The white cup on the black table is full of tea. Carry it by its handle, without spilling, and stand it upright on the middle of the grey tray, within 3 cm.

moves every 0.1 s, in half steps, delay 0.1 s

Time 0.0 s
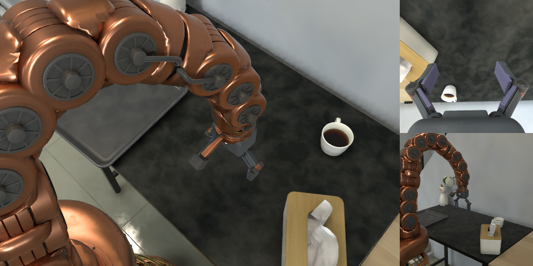C558 R505684344500600500428500569096e471576326

hold
R504502502498496500500
R511504509496490498500
R522508522494482496500
R538512533490472493500
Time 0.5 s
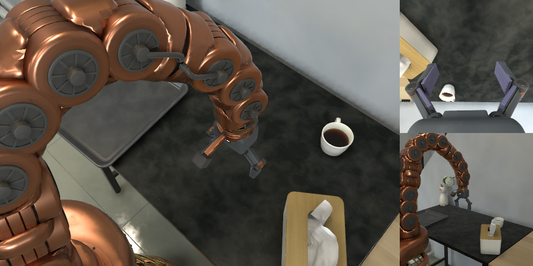C558 R507685346501600498424502565096e471577327

R555516548487460491500
R570522561485452489500
R579528568481446491500
R585530572477440490500
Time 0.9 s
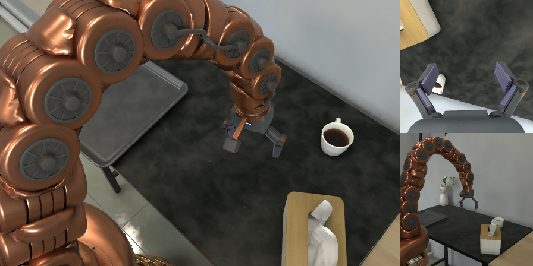C558 R520689357509599489409513539096e476583340

R591532577473436492500
R591532575470436494500
R587534569470440496500
R580534558472446498500
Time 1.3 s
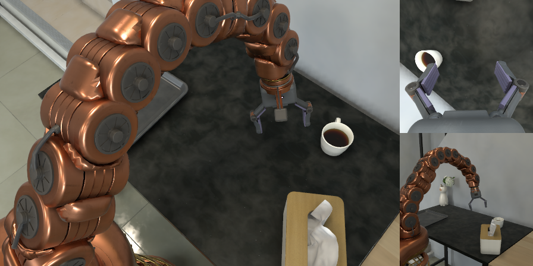C558 R538695373520594474402519491096e486598358

R576534554474450498500
R573532550476454498500
R569532545476458500500e539582539
R566534535476462502500e535578541
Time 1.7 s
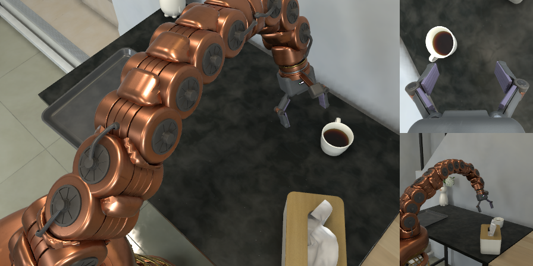C558 R555703386531587463413511451096e499621371

R560536525478466502500
R545530511482472501500
R532522504486480499500
R516510501492488499500
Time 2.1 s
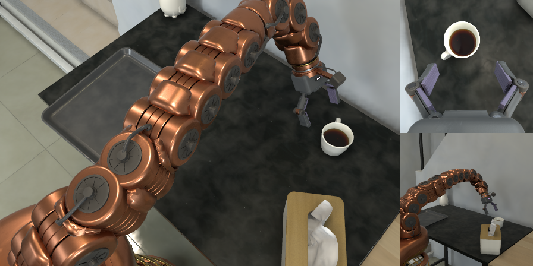C558 R565709389537583458424501435096e504633376

hold
R502500498
hold
hold
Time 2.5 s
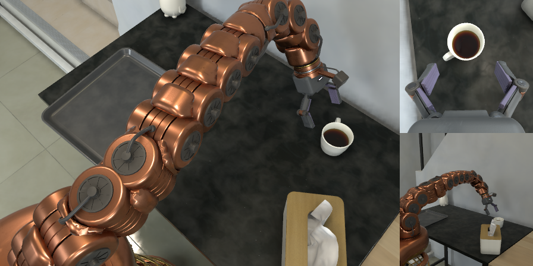C558 R566710389538582458426500433096e504636376

R502502498
R506508498
R512522495
R521536492
R525544486
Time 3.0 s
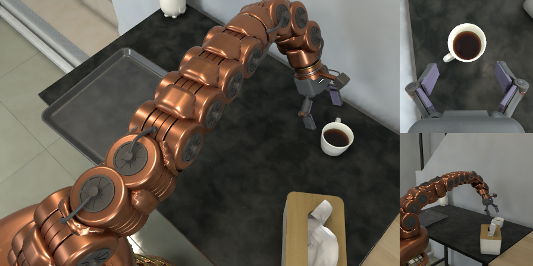C558 R567712389538582458426500433096e506638376

R527548486
R521542488
R515536489
R503522492
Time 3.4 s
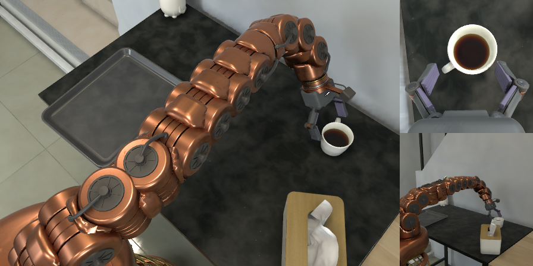C558 R573722386538582457426499433096e510648375

R490510495500500498494
R478498500
R471494506500500500486
R469494508
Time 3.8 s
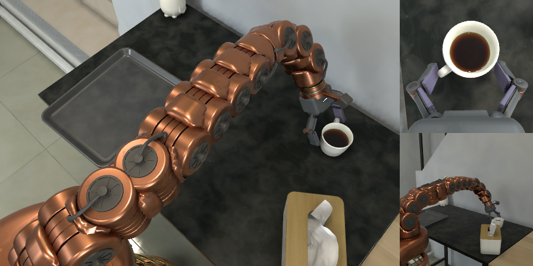C558 R571724385539582458426500433092e509646375

R471492508500500500485
R473490510
R473490508500500502475
R477490506
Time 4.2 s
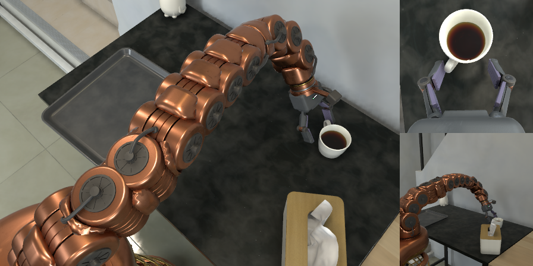C558 R565723387539582458426501433072e505642376

R482490505500500500474
R486490505500500500500
R490490505500500500477
R496492504
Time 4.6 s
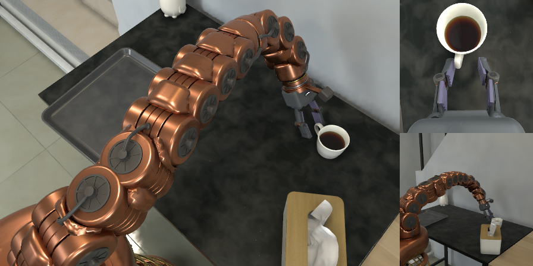C558 R561721388539582458426500432038e502639377

R498494502
hold
hold
R500498500
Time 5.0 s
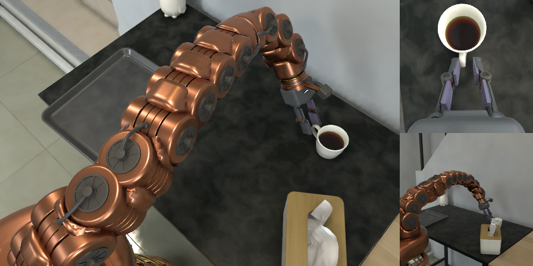C558 R560720388539582458426500432024e501638377

hold
hold
R502500500500502500500
R508500501500504500494
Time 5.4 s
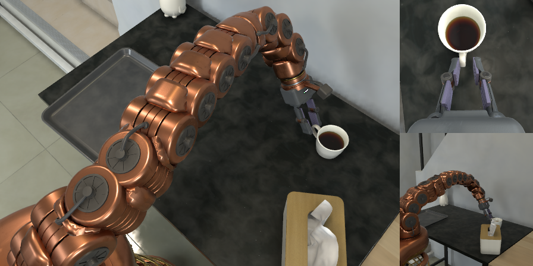C558 R560720388539582458426500432024e501638377

R510500501500504500500
R508500499
R504502496500502500500
hold
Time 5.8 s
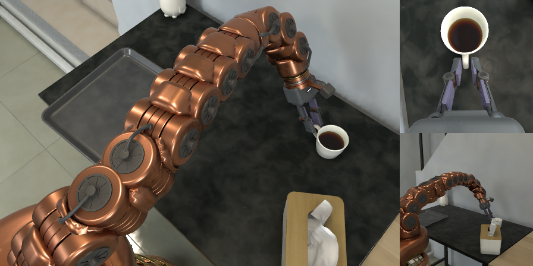C558 R561719389538582457425500434018e502639378

hold
R498500500500500500482
hold
R500500500
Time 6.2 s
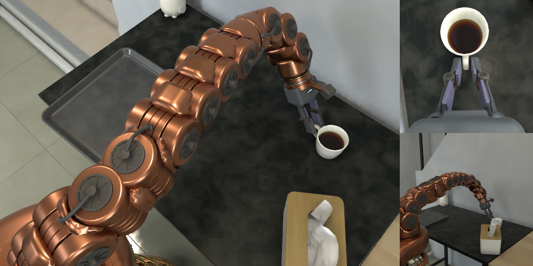C558 R562720388538582457424501435017e503639377

hold
hold
hold
R500498500
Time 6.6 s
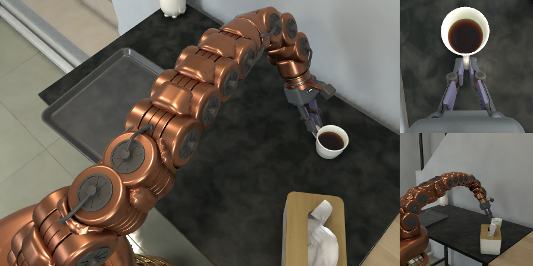C558 R562720388538582457424500435010e503640377

R500496500
R500490500
R500482500498500500500
R500478500
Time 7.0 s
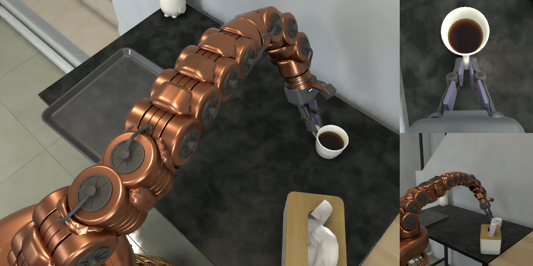C558 R562719388537582457424500435010e503639377

R500478500
R500482500
R500488502
hold
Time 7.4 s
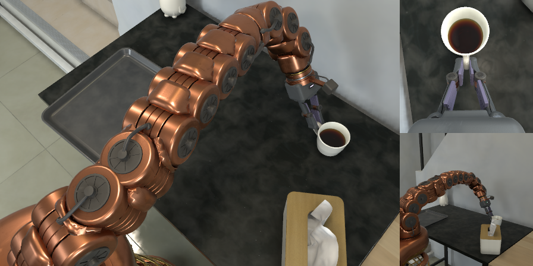C558 R562715388537582457424500435010e502636377

hold
hold
R494496502
R482494505498498498500
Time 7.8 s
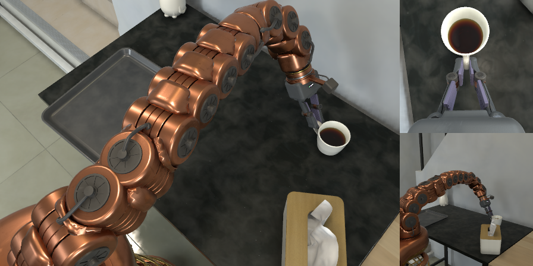C558 R562715388537582457424500435010e502636377

R463488509498496498500
R447486512498494500500
R427482517500494502500
R412480524500492502500
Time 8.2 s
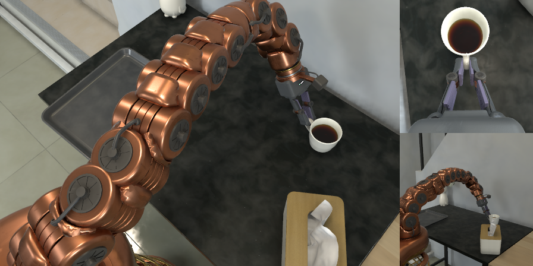C558 R554713390539582458426500432010e496631378

R400478527498490500500
R392482526496490500500
R390484528498488500500
R388490528498486502500
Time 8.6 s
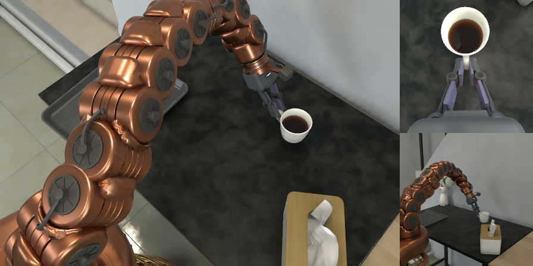C558 R534709395542582461432501427010e478622382

R388490528498486502500
R388496526498486500500
R388496528498484500500
R388498526498484502500
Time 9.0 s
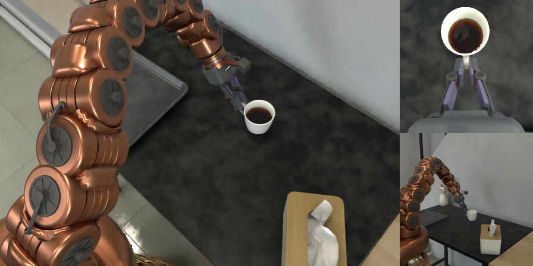C558 R510708400546582466440501420010e456617384

R386500526498484502500
R386498526500484500500
R388498524500484500500
R388498524498482500500
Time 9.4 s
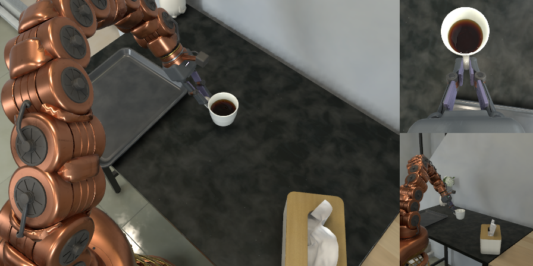C558 R486707405550582472450501413010e434614385

R388498526498482500500
R388498526498482500500
R390500524498484502500
R390500524498484502500
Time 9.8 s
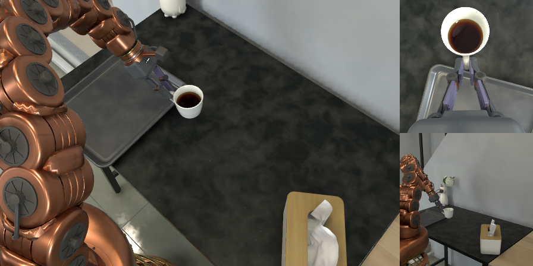C558 R463707410554581478462500407010e414614383

R390500524500484500500
R390500526500486500500
R390500526500486502500
R392502526500486502500
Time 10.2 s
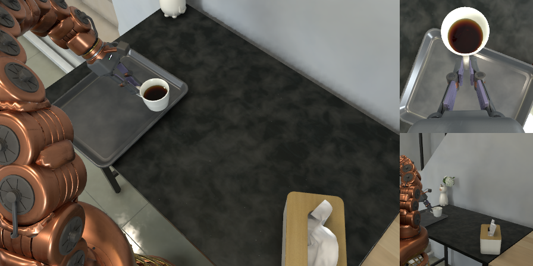C558 R439706415556581484473500404010e399616380

R396508524500488500500
R404516525500490500500
R422530518500492502500
R443540514500494502500
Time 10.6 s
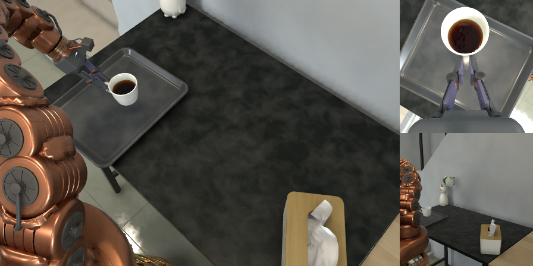C558 R417708420557581489481500402010e388621380

R465540507500496500500
R482538505
R494528504
R500518502
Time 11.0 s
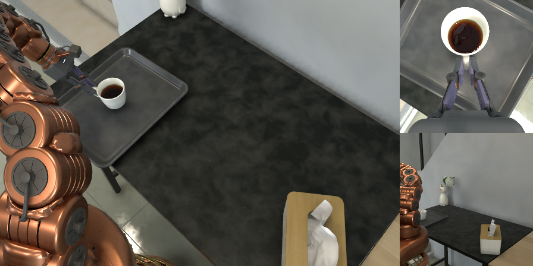C558 R408717422557582491484500401010e386629383

hold
R500502498
hold
hold
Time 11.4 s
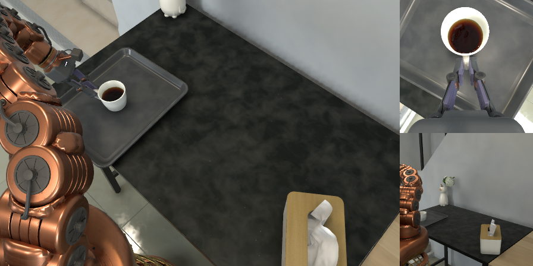C558 R409719422557582491484500401010e386630383

hold
R500500498500500500518
hold
hold
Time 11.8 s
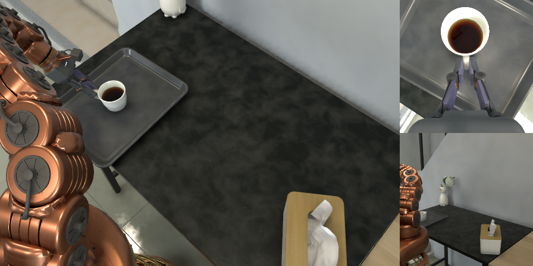C558 R409719422557582491484500401011e386630383

R500500500
hold
hold
R500500500500500500540
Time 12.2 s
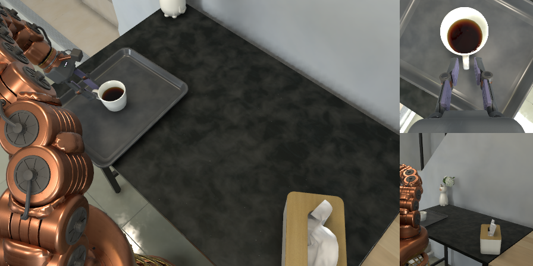C558 R408719422557582491484500401028e386630383

R496494502500500500540
R490484501500500502540
R482468503500500502540
R476452504500500500540
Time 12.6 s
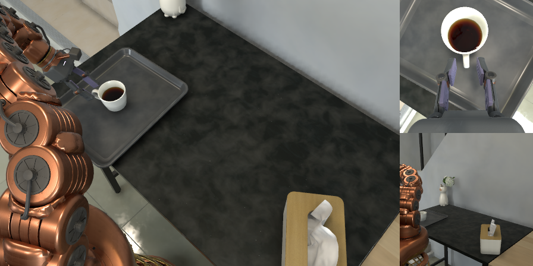C558 R407717422557582491484500401041e386629383

R471436506500500498540
R469426506500500500538
R475428506
R484438503e488462497
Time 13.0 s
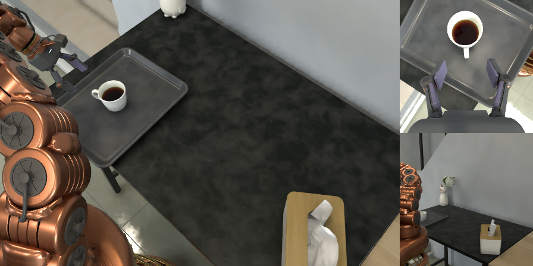C558 R401703423556582492485500401080e383621381

R490458501e486470499
R492474499
R498488500
hold
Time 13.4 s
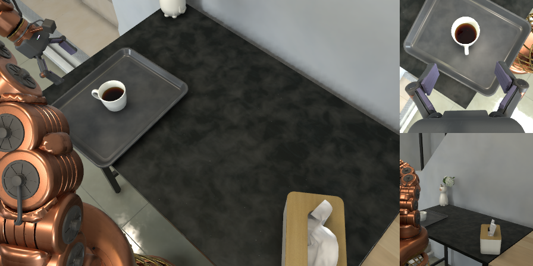C558 R399695423556582491484500401096e382616380

hold
R502500500
hold
hold
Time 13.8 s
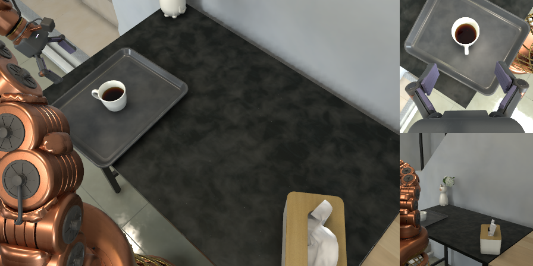C558 R399695423556582491484500401096e382616380

hold
hold
hold
hold
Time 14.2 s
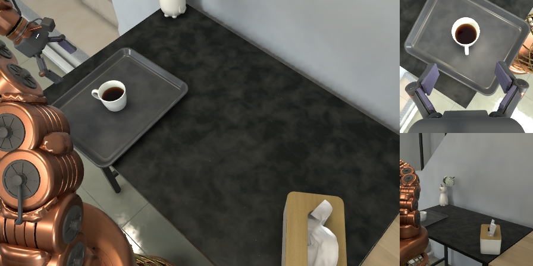C558 R399695423556582491484500401096e382616380

hold
hold
hold
hold
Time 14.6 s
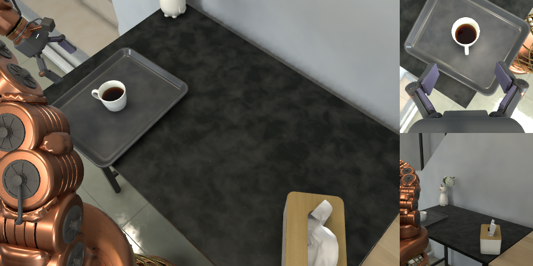C558 R399695423556582491484500401096e382616380

hold
hold
hold
hold
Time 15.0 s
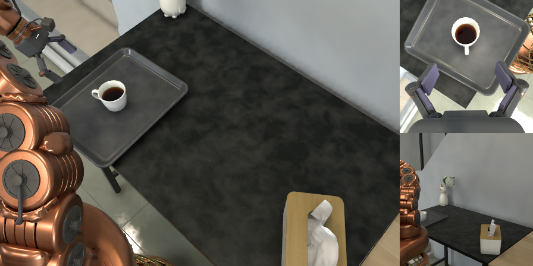C558 R399695423556582491484500401096e382616380

done
